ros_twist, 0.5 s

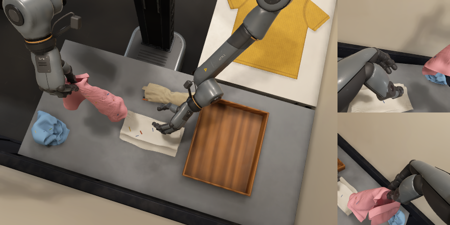R 601 31 505, -2 10 -99, 97 25 1, 0, tips 17 35 125, 24 51 125, 6 50 126, -13 48 121. L 565 258 228, 9 -81 -58, -99 -10 0, 45, tips 17 -16 123, 26 -77 124, 6 -77 124, -15 -78 121. Base. Camera 721 349 1165, -19 -6 -98, -30 95 0

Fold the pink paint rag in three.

right_twist: {linear: {x: 0.000, y: 0.000, z: 0.000}, angular: {x: 0.00, y: 0.00, z: 0.00}}
right_gripper: {position: 0.000}
right_thumb: {thumb_x: 0.000, thumb_y: 0.000, thumb_z: 0.000}
right_index: {index_x: 0.000, index_y: 0.000, index_z: 0.000}
right_middle: {middle_x: 0.000, middle_y: 0.000, middle_z: 0.000}
right_ring: {ring_x: 0.000, ring_y: 0.000, ring_z: 0.000}
left_twist: {linear: {x: 0.000, y: 0.000, z: 0.000}, angular: {x: 0.00, y: 0.00, z: 0.00}}
left_gripper: {position: 0.045}
left_thumb: {thumb_x: 0.000, thumb_y: 0.000, thumb_z: 0.000}
left_index: {index_x: 0.000, index_y: 0.000, index_z: 0.000}
left_middle: {middle_x: 0.000, middle_y: 0.000, middle_z: 0.000}
left_ring: {ring_x: 0.000, ring_y: 0.000, ring_z: 0.000}
cmd_vel: {linear: {x: 0.000, y: 0.000}, angular: {z: 0.000}}
